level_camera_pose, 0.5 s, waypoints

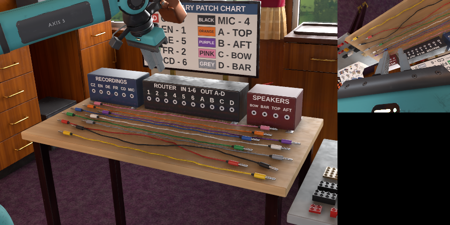R -52 321 1185, 23 91 35, -75 -6 66, 24. Camera 648, -2 36 93, 100 5 0
R487580546523591535425494566024

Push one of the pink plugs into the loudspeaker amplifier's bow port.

R525607571527592529471480593024
